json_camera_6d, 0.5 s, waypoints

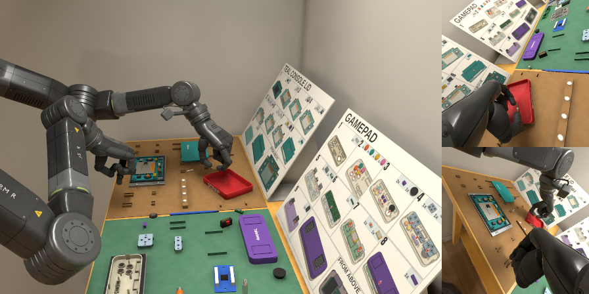R -252 84 984, 1 91 40, 83 -23 51, 0, tips 21 44 80, 17 47 124, 6 43 74, -10 40 66, -22 38 60. L -16 63 1083, 0 92 40, -83 -22 51, 7, tips 18 -31 107, 18 -61 108, 7 -44 65, -10 -42 58, -22 -41 52. Base. Camera 538, -1 -91 -41
{"right": {"position": [-0.252, 0.084, 0.984], "rotation": [-0.558, -0.332, 0.761, 0.830, -0.232, 0.508], "gripper": 0.000, "thumb": [0.021, 0.044, 0.080], "index": [0.017, 0.047, 0.124], "middle": [0.006, 0.043, 0.074], "ring": [-0.010, 0.040, 0.066], "little": [-0.022, 0.038, 0.060]}, "left": {"position": [-0.016, 0.063, 1.083], "rotation": [-0.552, 0.336, -0.763, -0.834, -0.221, 0.506], "gripper": 0.007, "thumb": [0.018, -0.031, 0.107], "index": [0.018, -0.061, 0.108], "middle": [0.007, -0.044, 0.065], "ring": [-0.010, -0.042, 0.058], "little": [-0.022, -0.041, 0.052]}, "base": [0.000, 0.000, 0.000]}

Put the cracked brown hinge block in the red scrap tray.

{"right": {"position": [-0.252, 0.084, 0.984], "rotation": [-0.558, -0.332, 0.761, 0.830, -0.232, 0.508], "gripper": 0.000, "thumb": [0.022, 0.045, 0.080], "index": [0.018, 0.047, 0.124], "middle": [0.007, 0.043, 0.074], "ring": [-0.010, 0.040, 0.066], "little": [-0.022, 0.038, 0.060]}, "left": {"position": [0.025, 0.084, 1.059], "rotation": [-0.398, 0.376, -0.837, -0.917, -0.156, 0.366], "gripper": 0.000, "thumb": [0.018, -0.033, 0.105], "index": [0.019, -0.056, 0.105], "middle": [0.007, -0.045, 0.063], "ring": [-0.010, -0.043, 0.056], "little": [-0.021, -0.041, 0.052]}, "base": [0.000, 0.000, 0.000]}
